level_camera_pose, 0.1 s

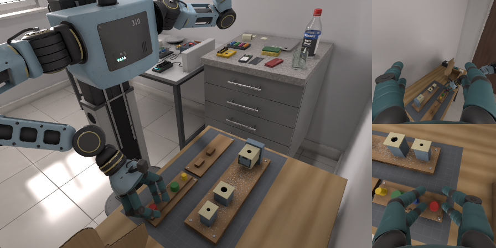R -108 492 341, 57 78 -24, -39 0 -92, 29, tips 18 -23 131, 19 23 131, -19 23 131, -19 -23 131. L 48 19 721, -2 9 -100, -100 -4 1, 112, tips 19 66 131, 19 -66 131, -19 -66 131, -19 66 131. Base. Camera 534, -4 59 81, 100 7 0
R473623335557578476461500408029t500500500i500500500m500500500r500500500 L512505430498509400400496501112t500500500i500500500m500500500r500500500 B500500500

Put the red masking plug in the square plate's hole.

R473623335557578476461500408028t500503500i500497500m500498500r500502500
